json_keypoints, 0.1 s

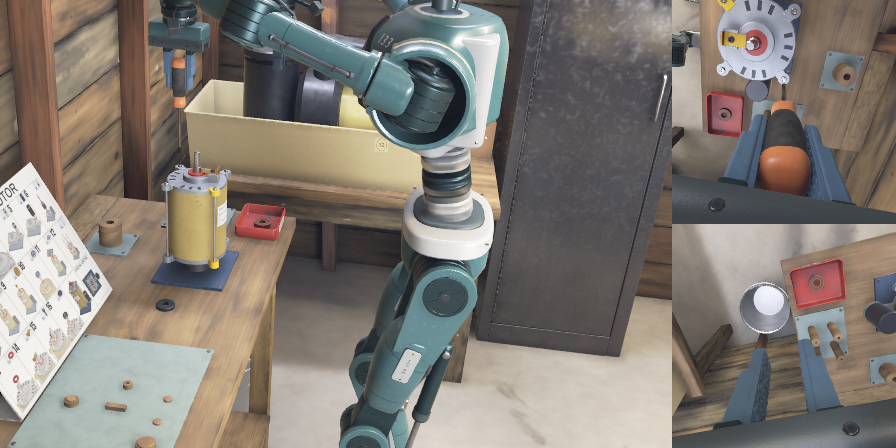R 374 -311 384, 0 -1 -100, 0 100 -1, 25. L 531 -49 395, 1 -1 -100, 100 -8 1, 29. Base. Camera 61 1607 921, 7 -90 -43, -99 -11 7
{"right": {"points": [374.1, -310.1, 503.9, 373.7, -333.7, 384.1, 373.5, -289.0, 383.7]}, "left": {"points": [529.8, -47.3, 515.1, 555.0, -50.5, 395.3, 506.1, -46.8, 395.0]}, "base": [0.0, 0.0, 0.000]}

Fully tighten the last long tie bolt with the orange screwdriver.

{"right": {"points": [374.1, -310.1, 503.7, 373.6, -333.6, 384.0, 373.4, -289.0, 383.5]}, "left": {"points": [526.0, -44.8, 544.1, 537.1, -42.9, 424.2, 517.2, -48.5, 424.1]}, "base": [0.0, 0.1, 0.000]}
